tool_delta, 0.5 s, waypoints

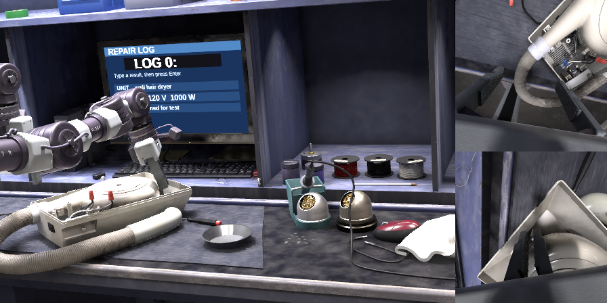R -205 527 1784, 25 97 3, 2 2 -100, 11. L -524 429 1653, 0 100 0, 93 0 -37, 104. Camera 1507, -2 24 97, 100 10 0

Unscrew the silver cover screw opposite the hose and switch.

R499500499500500499489 L500500500500500500500
